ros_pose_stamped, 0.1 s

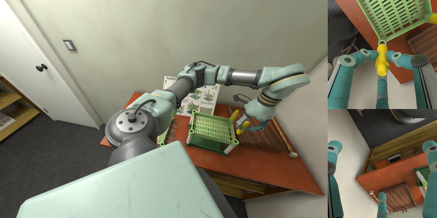R 430 -141 321, 0 0 -100, 0 100 0, 142, tips 0 -82 147, 71 41 147, -71 41 147. L 506 205 286, -1 0 -100, 61 79 0, 16, tips 0 16 145, 14 -8 145, -14 -8 145. Base. Head 67 46. Camera 58 74 698, 26 65 -71, 92 -38 0
right_pose: {position: {x: 0.4303, y: -0.1406, z: 0.3212}, orientation: {x: 0.000, y: -1.000, z: 0.000, w: 0.001}}
right_gripper: {position: 0.1421}
right_thumb: {thumb_x: 0.0000, thumb_y: -0.0818, thumb_z: 0.1467}
right_index: {index_x: 0.0707, index_y: 0.0408, index_z: 0.1467}
right_middle: {middle_x: -0.0707, middle_y: 0.0408, middle_z: 0.1467}
left_pose: {position: {x: 0.5059, y: 0.2047, z: 0.2864}, orientation: {x: -0.321, y: -0.947, z: 0.000, w: 0.003}}
left_gripper: {position: 0.0162}
left_thumb: {thumb_x: 0.0000, thumb_y: 0.0162, thumb_z: 0.1452}
left_index: {index_x: 0.0143, index_y: -0.0082, index_z: 0.1452}
left_middle: {middle_x: -0.0136, middle_y: -0.0078, middle_z: 0.1449}
base: {forward: 0.0000, left: 0.0000, turn_left: 0.000}
head: {pan: 1.178, tilt: 0.794}

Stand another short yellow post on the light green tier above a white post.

right_pose: {position: {x: 0.4301, y: -0.1408, z: 0.3210}, orientation: {x: 0.000, y: -1.000, z: 0.000, w: 0.002}}
left_pose: {position: {x: 0.5154, y: 0.1870, z: 0.2560}, orientation: {x: -0.321, y: -0.947, z: 0.001, w: 0.000}}
left_gripper: {position: 0.0009}
left_thumb: {thumb_x: 0.0000, thumb_y: -0.0041, thumb_z: 0.1339}
left_index: {index_x: -0.0119, index_y: 0.0078, index_z: 0.1270}
left_middle: {middle_x: 0.0116, middle_y: 0.0063, middle_z: 0.1277}
head: {pan: 1.175, tilt: 0.795}
